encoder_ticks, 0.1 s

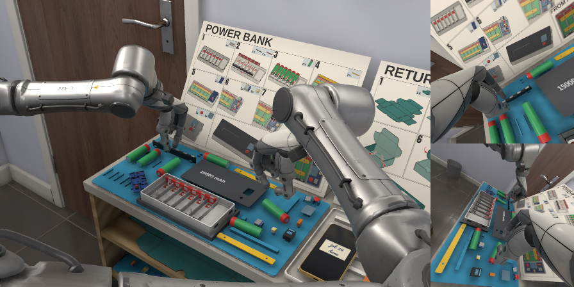R joints 58 53 -49 102 92 -65 -25, 651 -154 83, 0 0 -100, 21 98 0, 5, tips 17 36 122, 19 66 124, 7 47 80, -11 44 72. L joints 54 40 -54 100 39 -85 67, 706 161 31, -12 -1 -99, -99 -9 12, 3, tips 16 -36 134, 17 -65 135, 7 -47 80, -11 -43 71. Torso joints 650. Base. Camera 65 -489 604, 66 53 -53, 63 -78 0
2703,2653,1486,3210,3098,1306,1761,5,17,36,122,19,66,124,7,47,80,-11,44,72,2657,2507,1432,3190,2492,1080,2809,3,16,-36,134,17,-65,135,7,-47,80,-11,-43,71,650,0,0,2048

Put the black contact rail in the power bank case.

2703,2653,1486,3210,3098,1306,1761,4,17,36,122,19,65,124,7,47,80,-10,43,72,2653,2505,1430,3188,2486,1083,2810,3,17,-37,134,17,-64,135,7,-47,79,-11,-43,71,650,0,0,2048
